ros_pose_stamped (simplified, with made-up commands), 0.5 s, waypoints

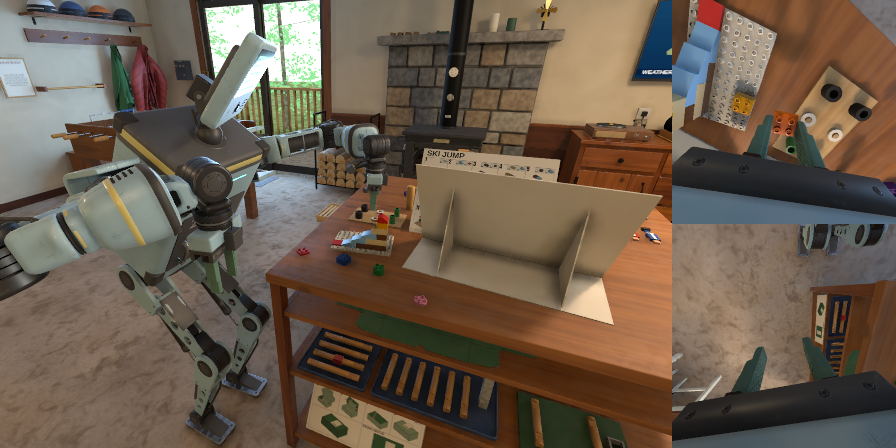R 400 -285 150, 0 1 -100, -18 98 1, 50. L 506 343 92, -1 0 -100, -34 94 1, 31. Base. Camera 839 -710 540, -37 82 -43, 91 41 0
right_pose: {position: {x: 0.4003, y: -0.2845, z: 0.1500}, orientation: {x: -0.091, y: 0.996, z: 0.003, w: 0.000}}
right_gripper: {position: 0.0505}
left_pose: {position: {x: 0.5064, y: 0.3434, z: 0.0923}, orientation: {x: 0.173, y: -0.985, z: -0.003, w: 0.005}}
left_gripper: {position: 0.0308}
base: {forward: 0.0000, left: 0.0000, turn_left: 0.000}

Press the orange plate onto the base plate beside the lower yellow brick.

right_pose: {position: {x: 0.4004, y: -0.2846, z: 0.1500}, orientation: {x: -0.091, y: 0.996, z: 0.003, w: 0.000}}
left_pose: {position: {x: 0.5084, y: 0.2713, z: 0.0597}, orientation: {x: 0.092, y: -0.996, z: -0.001, w: 0.004}}
left_gripper: {position: 0.0001}
base: {forward: 0.0000, left: 0.0001, turn_left: 0.000}
